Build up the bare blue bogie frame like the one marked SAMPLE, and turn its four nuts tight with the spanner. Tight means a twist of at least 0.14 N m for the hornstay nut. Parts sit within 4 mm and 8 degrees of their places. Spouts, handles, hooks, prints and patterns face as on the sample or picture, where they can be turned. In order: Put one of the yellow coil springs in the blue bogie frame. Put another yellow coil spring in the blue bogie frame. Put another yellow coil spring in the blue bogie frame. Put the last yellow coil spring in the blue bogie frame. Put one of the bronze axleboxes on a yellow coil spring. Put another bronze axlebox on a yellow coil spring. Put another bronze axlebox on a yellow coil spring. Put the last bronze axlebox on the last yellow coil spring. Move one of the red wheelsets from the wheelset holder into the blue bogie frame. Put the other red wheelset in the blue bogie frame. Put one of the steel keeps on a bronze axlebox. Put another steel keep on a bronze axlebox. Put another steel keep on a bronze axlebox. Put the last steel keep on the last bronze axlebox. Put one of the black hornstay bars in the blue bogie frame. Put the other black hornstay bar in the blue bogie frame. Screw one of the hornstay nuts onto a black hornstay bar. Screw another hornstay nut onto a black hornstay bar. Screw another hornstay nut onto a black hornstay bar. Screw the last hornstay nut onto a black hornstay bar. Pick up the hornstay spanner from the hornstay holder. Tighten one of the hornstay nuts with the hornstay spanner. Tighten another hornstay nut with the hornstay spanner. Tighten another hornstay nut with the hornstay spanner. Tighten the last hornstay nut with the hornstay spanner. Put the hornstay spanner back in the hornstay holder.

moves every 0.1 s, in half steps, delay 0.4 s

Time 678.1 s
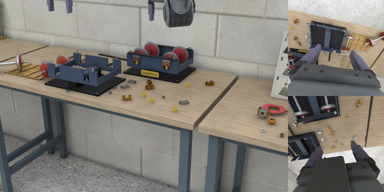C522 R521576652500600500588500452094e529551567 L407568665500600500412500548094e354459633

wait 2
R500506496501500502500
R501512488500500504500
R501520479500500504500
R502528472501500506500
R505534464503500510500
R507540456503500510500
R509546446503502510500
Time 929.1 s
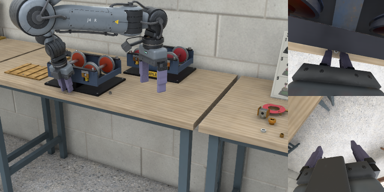C522 R507604528500600500551500414094e430537482 L413652639511597522589500454023e386529678

hold
L500486500
L500466500500498500500
L498436501500486500500
L497410504500472500500
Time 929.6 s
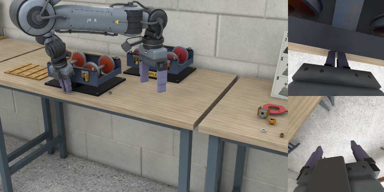C522 R507604528500600500551500414094e430537482 L413652639511597522589500454012e386529678

L496396504500464500500
L492392506500462500500
L489398510500464500500
L483412520500466500500
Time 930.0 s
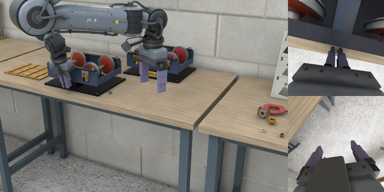C522 R507604528500600500551500414094e430537482 L413642639510597522592500461012e382521682

L470442535500470500500
L454472552500472500500
L440488568500468500500
L430496575500464500500
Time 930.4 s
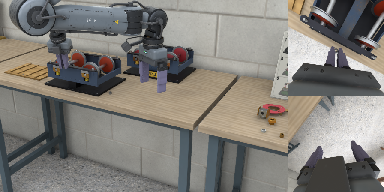C522 R507604528500600500551500414094e430537482 L411619641503597523599500487012e377507687

L435510568500466500500
L450524552500472500500
L474526528500484500500
L494520510
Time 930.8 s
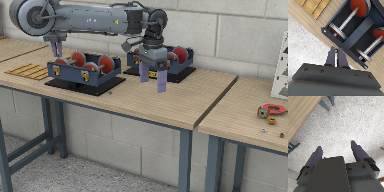C522 R507604528500600500551500414094e430537482 L400613654498597524599500511012e375489691

L500514500
hold
L499502498
hold
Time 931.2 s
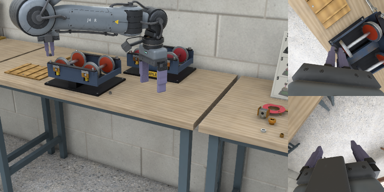C522 R507604528500600500551500414094e430537482 L391618663494597523596499527012e375487691

hold
hold
L500504500501498502500
L500508500
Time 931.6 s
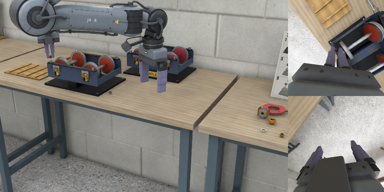C522 R507604528500600500551500414094e430537482 L391619663494597523596500527012e375488691

L502514499
L500518500500498500500
L500514500
hold
hold
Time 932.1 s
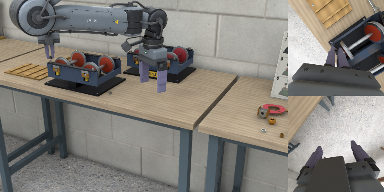C522 R507604528500600500551500414094e430537482 L391620663493597524596500528012e375490691

L500496500
L499488498
L500484500
L500486500500498500500
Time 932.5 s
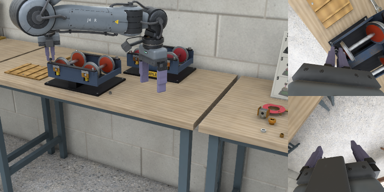C522 R507604528500600500551500414094e430537482 L391622663493597524596500529012e375491691

L500492500
hold
hold
L500500500508500503500
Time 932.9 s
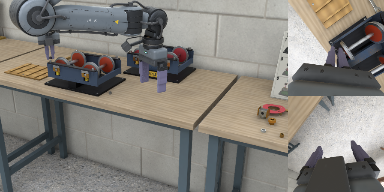C522 R507604528500600500551500414094e430537482 L391620663493597524596500529012e375488691

L500500500515502504500
hold
L498500501503500501500
hold
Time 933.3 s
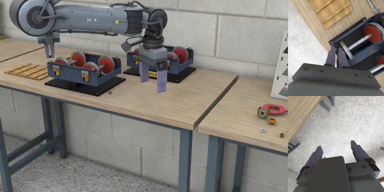C522 R507604528500600500551500414094e430537482 L391619663492597524595500530012e375489691

hold
hold
hold
L500504500503502501500
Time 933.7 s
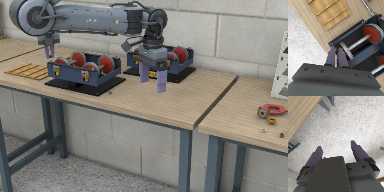C522 R507604528500600500551500414094e430537482 L391619663491595530596500529012e375491690

L499508498
L499512498
L501514502
L501512502
L500510500
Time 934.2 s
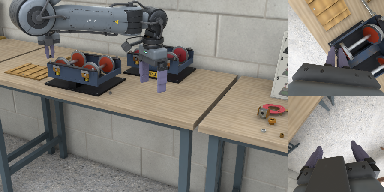C522 R507604528500600500551500414094e430537482 L391620663491595531596500528012e375493690

hold
hold
L499498498
L499490498
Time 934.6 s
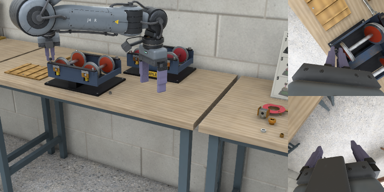C522 R507604528500600500551500414094e430537482 L391622663491595531596500528012e375495690

L499486498500502500500
L500486500
L500492500
L500496500
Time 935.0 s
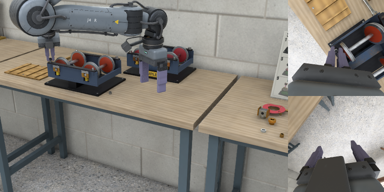C522 R507604528500600500551500414094e430537482 L391622663491595531596500528012e375494690

hold
hold
hold
L500506500505502502500
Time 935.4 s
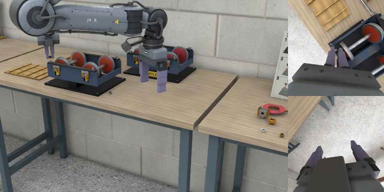C522 R507604528500600500551500414094e430537482 L391619663491595531596500527012e375493690

L500512500511500504500
L501510497508500503500
L500504500
hold
hold
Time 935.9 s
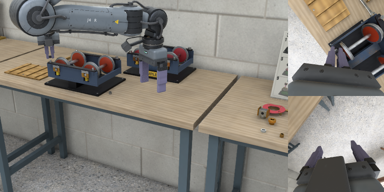C522 R507604528500600500551500414094e430537482 L391620663491594534596500527012e375496689

hold
hold
L500502500
L499506498502500499500
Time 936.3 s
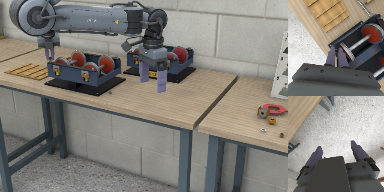C522 R507604528500600500551500414094e430537482 L391621663490593536596500527012e375497689

L499508498
L500510500
hold
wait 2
L500504500e507502505
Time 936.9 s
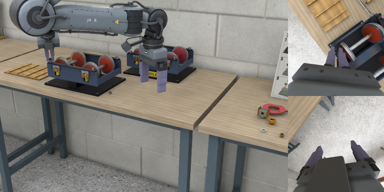C522 R507604528500600500551500414094e430537482 L391622662490592537596499527012e375499688

L500506500500500500506
hold
L500502500
hold
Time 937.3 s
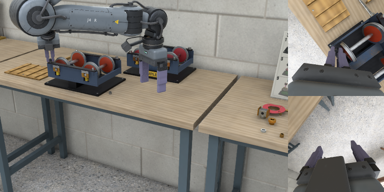C522 R507604528500600500551500414094e430537482 L391623662490592537596500527012e376500689

L500500500497500499500
L501500502487500495500
L501500502474500493500
L499498503467500492500
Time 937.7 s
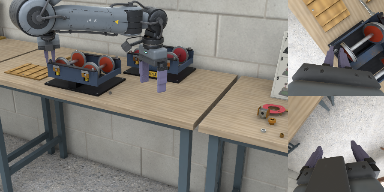C522 R507604528500600500551500414094e430537482 L391624662490592537596500527018e376500689

L500498500464500491500
L499498498464500491500
L500498500470500493500
L498498501482500495500
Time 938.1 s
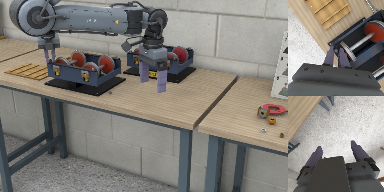C522 R507604528500600500551500414094e430537482 L391624663494597525596499527018e375491691

hold
hold
hold
L500500500500460500500
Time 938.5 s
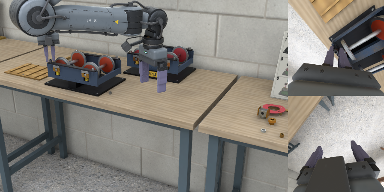C522 R507604528500600500551500414094e430537482 L391624663499600501596500527018e375484692

L500500500500422500500
L500500500500410500500
L500500500500408500500
L499500498500408500500
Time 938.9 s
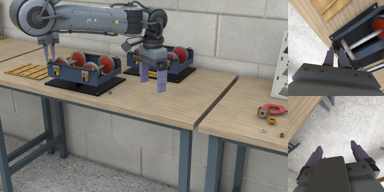C522 R507604528500600500551500414094e430537482 L391624663500600500595500531018e375484692

L499500498500408500500
L500500500500408500500
L500500500500408500500
L500500500500408500500
